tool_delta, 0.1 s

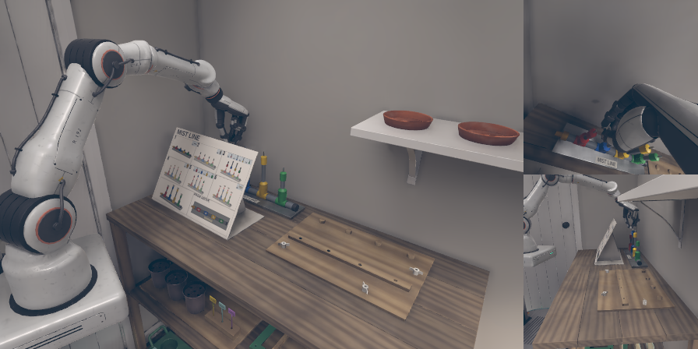R -119 416 1247, 0 100 0, 74 0 67, 4, tips 21 51 177, 34 75 178, 9 79 178, -15 60 80, -31 59 72. Base. Camera 639, 1 41 91, 100 -2 0

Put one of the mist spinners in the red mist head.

R502501505500500502496t501508498i499497499m500495498r500500500l501500500 B500500500
